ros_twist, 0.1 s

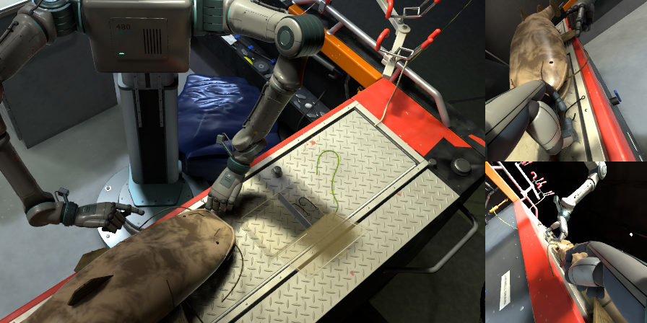R 477 -61 794, 19 62 -77, -7 79 61, 0, tips 33 78 95, 29 111 116, 6 29 74, -8 26 69, -19 29 64. L 416 203 793, 2 0 -100, -78 63 -2, 3, tips 18 -32 104, 19 -63 105, 6 -37 88, -9 -31 78, -19 -33 70. Camera 1151 73 2075, -56 14 -82, 10 99 10

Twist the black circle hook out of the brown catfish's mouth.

right_twist: {linear: {x: 0.000, y: 0.000, z: 0.000}, angular: {x: 0.00, y: 0.00, z: 0.00}}
right_gripper: {position: 0.000}
right_thumb: {thumb_x: 0.000, thumb_y: 0.000, thumb_z: 0.000}
right_index: {index_x: 0.000, index_y: 0.000, index_z: 0.000}
right_middle: {middle_x: 0.000, middle_y: 0.000, middle_z: 0.000}
right_ring: {ring_x: 0.000, ring_y: 0.000, ring_z: 0.000}
right_little: {little_x: 0.000, little_y: 0.000, little_z: 0.000}
left_twist: {linear: {x: 0.000, y: 0.017, z: -0.045}, angular: {x: 0.00, y: 0.09, z: 0.07}}
left_gripper: {position: 0.003}
left_thumb: {thumb_x: 0.000, thumb_y: 0.000, thumb_z: 0.000}
left_index: {index_x: 0.000, index_y: 0.000, index_z: 0.000}
left_middle: {middle_x: 0.000, middle_y: 0.000, middle_z: 0.000}
left_ring: {ring_x: 0.000, ring_y: 0.000, ring_z: 0.000}
left_little: {little_x: 0.000, little_y: 0.000, little_z: 0.000}
